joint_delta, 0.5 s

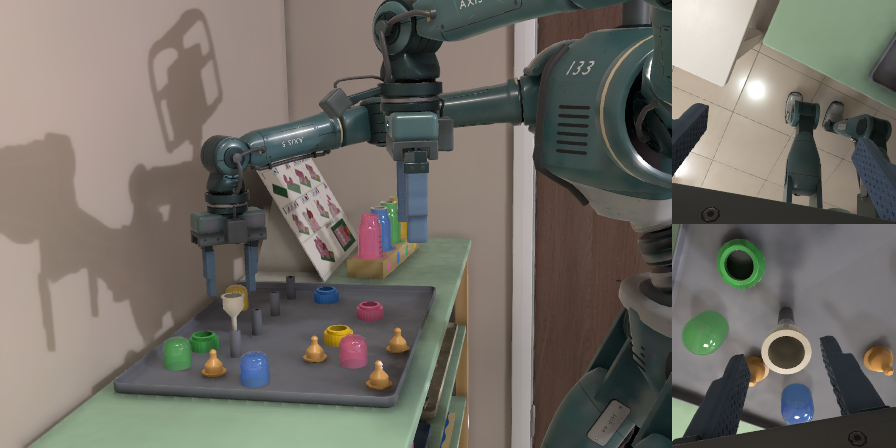R joints 85 10 -95 42 -90 82 -83, 621 -124 123, 1 0 -100, -91 -43 -1, 54. L joints -31 123 39 121 116 -79 48, 367 273 294, 0 0 -100, 0 -100 0, 110. Torso joints 388. Base. Camera 452 1205 468, 0 -98 -19, -100 1 -3

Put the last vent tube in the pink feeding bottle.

R492502498501497491500500 B500500500
